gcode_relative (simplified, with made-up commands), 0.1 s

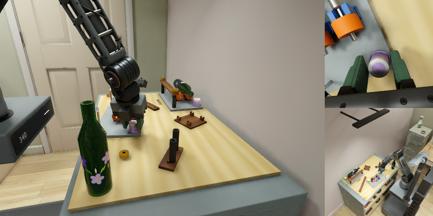R 473 10 51, 14 31 -94, 92 -39 0, 40. Base. Camera 444 -528 317, 21 90 -37, 97 -22 1

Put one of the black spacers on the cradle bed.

G91 G1 X0.9 Y-1.3 Z8.8
